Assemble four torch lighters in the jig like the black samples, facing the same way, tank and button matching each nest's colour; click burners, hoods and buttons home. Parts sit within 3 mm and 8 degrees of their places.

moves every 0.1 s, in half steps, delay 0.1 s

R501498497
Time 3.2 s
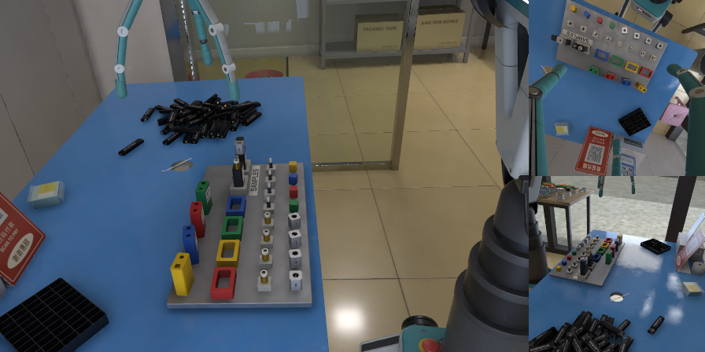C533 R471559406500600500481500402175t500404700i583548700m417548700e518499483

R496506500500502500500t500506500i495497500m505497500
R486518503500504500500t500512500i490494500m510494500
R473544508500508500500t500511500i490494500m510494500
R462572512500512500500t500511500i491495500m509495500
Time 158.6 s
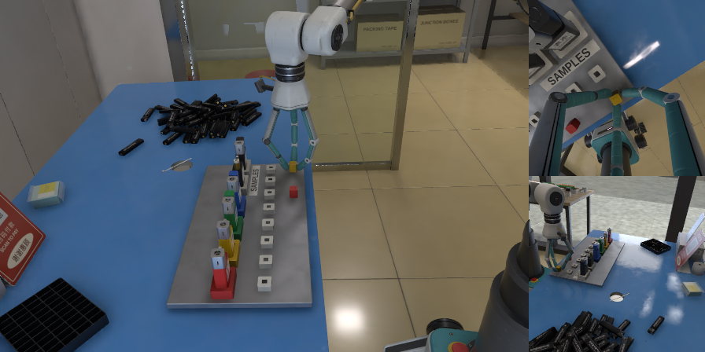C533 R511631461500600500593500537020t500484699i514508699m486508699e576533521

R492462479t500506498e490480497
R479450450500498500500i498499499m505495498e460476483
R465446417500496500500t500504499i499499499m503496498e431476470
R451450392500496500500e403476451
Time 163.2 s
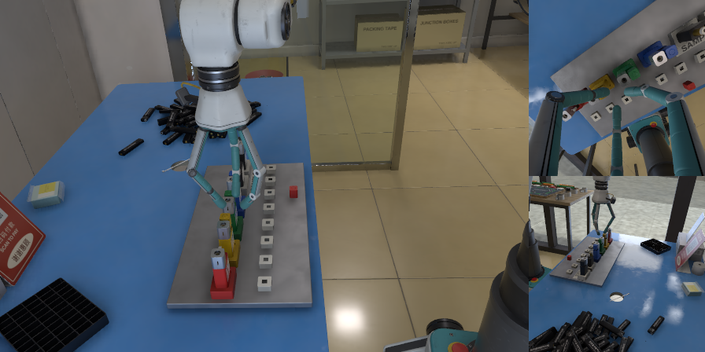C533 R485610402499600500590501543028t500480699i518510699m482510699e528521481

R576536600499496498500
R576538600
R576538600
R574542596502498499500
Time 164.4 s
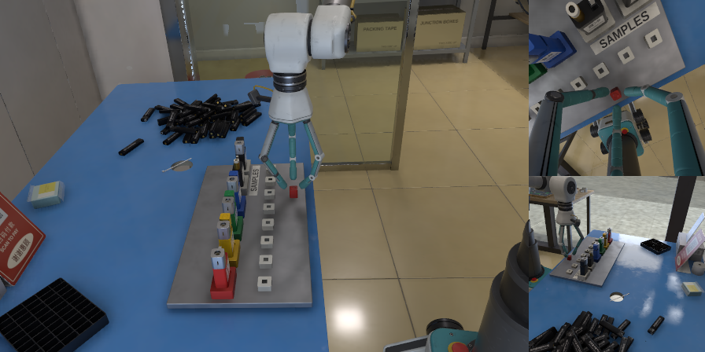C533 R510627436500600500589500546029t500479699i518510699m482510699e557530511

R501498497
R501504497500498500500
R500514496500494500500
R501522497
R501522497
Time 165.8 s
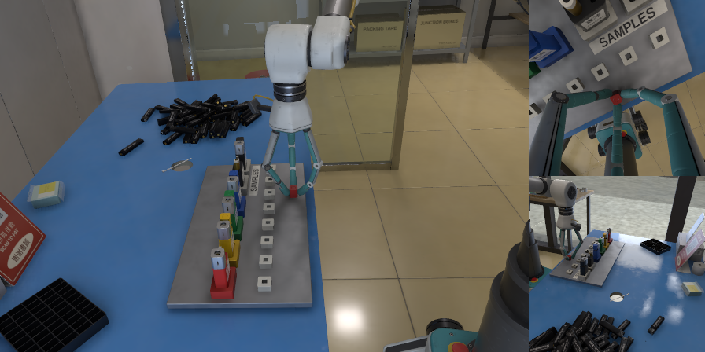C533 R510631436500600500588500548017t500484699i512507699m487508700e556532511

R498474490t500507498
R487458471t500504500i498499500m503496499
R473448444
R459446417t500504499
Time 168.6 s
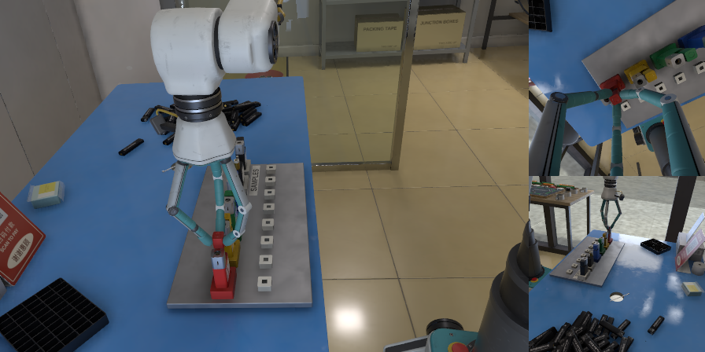C533 R479612377500600499589500546015t500484699i510506698m487507700e518524460

R501522497
hold
hold
hold
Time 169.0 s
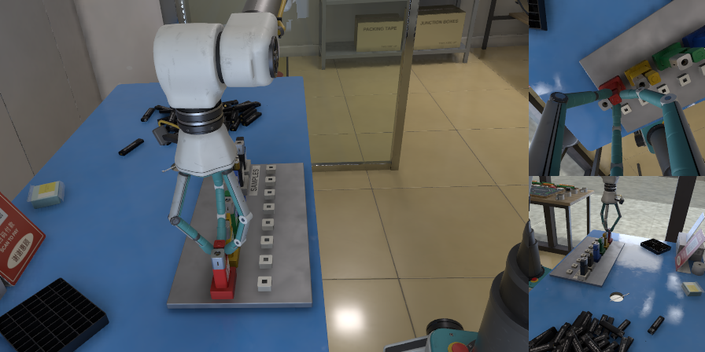C533 R479615377500600499589500546015t500484699i510506698m487507700e518526460

hold
Ri499498499m504495498
hold
R501500497
hold
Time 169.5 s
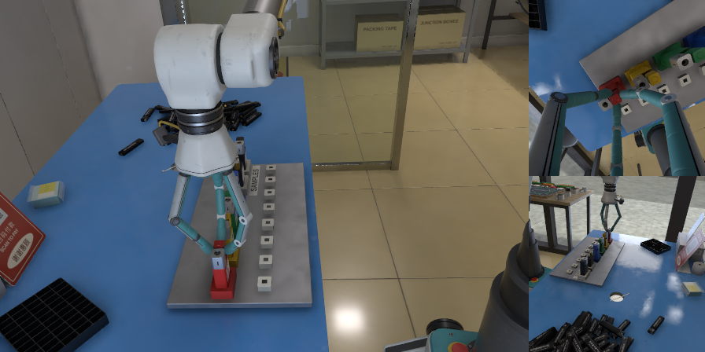C533 R479616377500600499589500546015t500484699i510506698m488507699e518526460

hold
Rt500502499i499499500m502498499
Rt500499500i500500501m500500501
Ri501501500m499500500
Rt500498500i502501500m498500500
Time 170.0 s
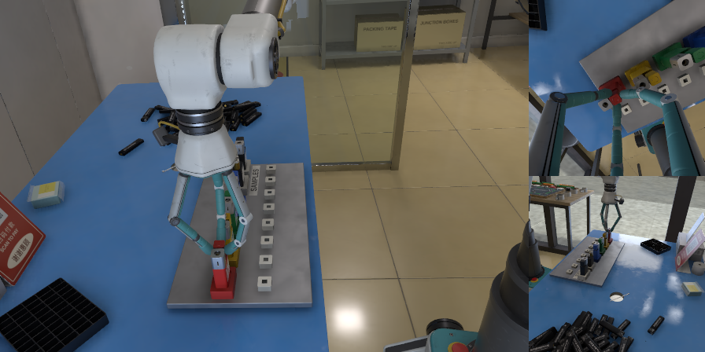C533 R479616377500600499589500546016t500484699i511506699m487508699e518526460

Rt500498500m498501499
Rt500497500i503501500m497501500
Ri502501500
hold
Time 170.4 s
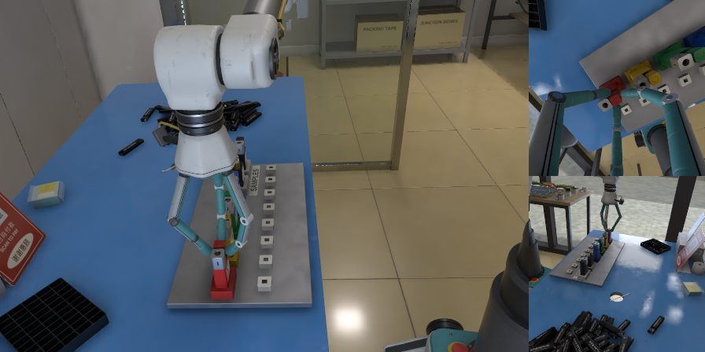C533 R479616377500600499589500546021t500481699i513507699m485509699e518526460

R502492499i503502500m498501500
R502484499
R501474497t500504500i498499501m505498500
R500468494t500510500i495497501m504498500
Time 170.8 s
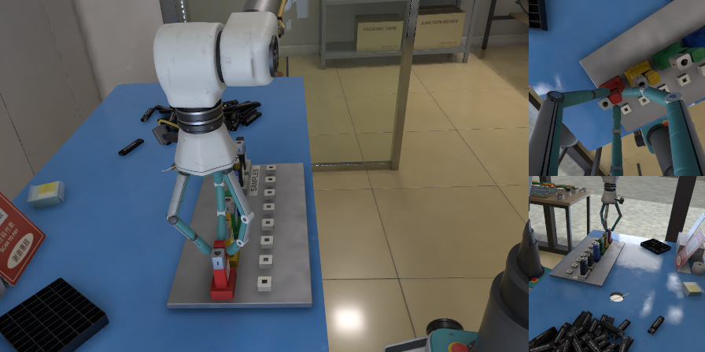C533 R479615377500600499589500546026t500480699i516509699m482510699e518526460

R500470494t500505501i497498501m504498500
R500480494t500504500i496498500m504498500
Rt500502500m504498500
R501496497t500505498i494497498m505497498
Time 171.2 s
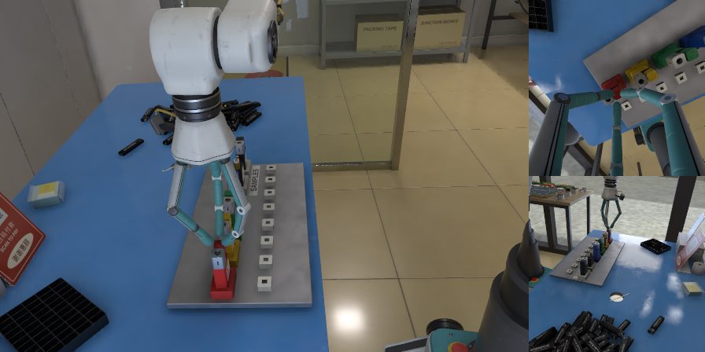C533 R479611377500600499589501546012t500488699i511506700m489506699e518524459

Rt500502500i498499500m501499500
Rt500503501i497498501m503498501
Ri498499501m502499501
Rt500505500i496498500m504498500
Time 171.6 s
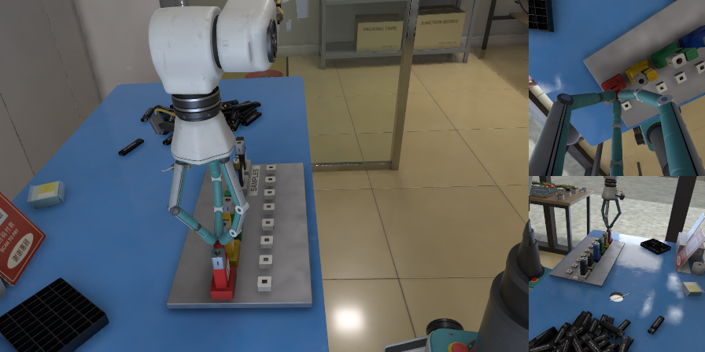C533 R479610377500600499589500546004t500492700i507504700m492504700e518524459

Rt500505500i496498500m505497500
Rt500505498i494496498m506497498
Rt500506498i493495497m507496497
Rt500506498i492495497m507496497
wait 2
R502506499
R502516499
R504534499e497518497
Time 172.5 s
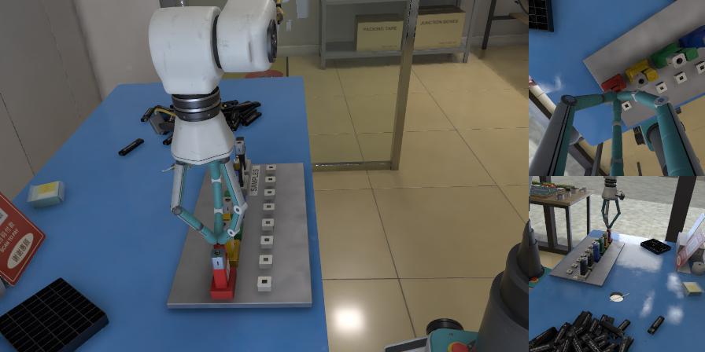C533 R479611377500600499589500546000t500495700i505503700m495503700e518524459

R506546500e497522497
R508544499t500508497i490494496m510494496
R506540500501500497500t500514494i483489492m517490492
R504518500t500518493i478486490m522487490
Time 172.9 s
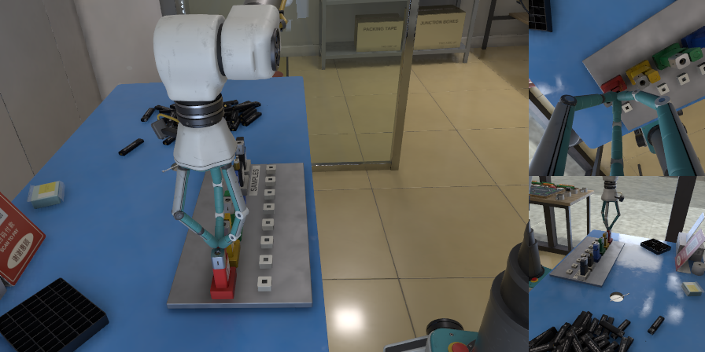C533 R479613377498600499589502546000t500495699i504503699m495503699e518525459

R501496502
R501482515
R503472531
R505470558
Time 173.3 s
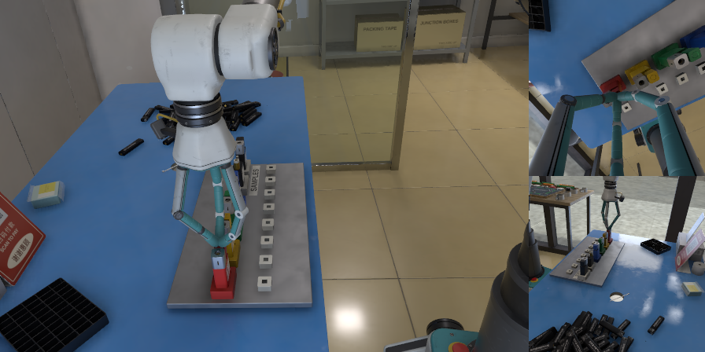C533 R479612377500600500589500546000t500496699i504503699m496503699e518524459

R505476577t500517493e527486567
R506494579e529492566
R504506569
R503516544
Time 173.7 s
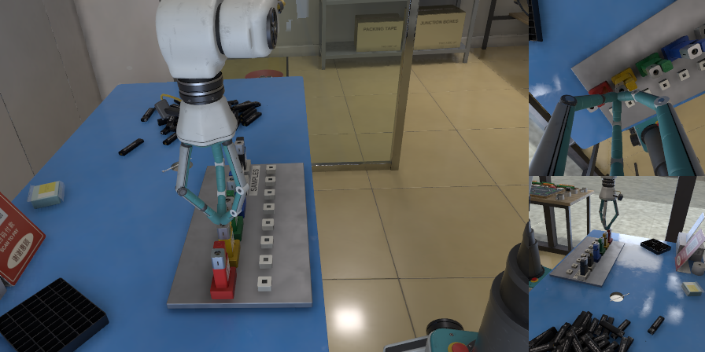C533 R479609388500600500589500546000t500496699i504503700m496503699e521522469

R503524520
R504538505
R506548500t500510497i487492495m512493495
R508544499t500504499i495496498m506497498
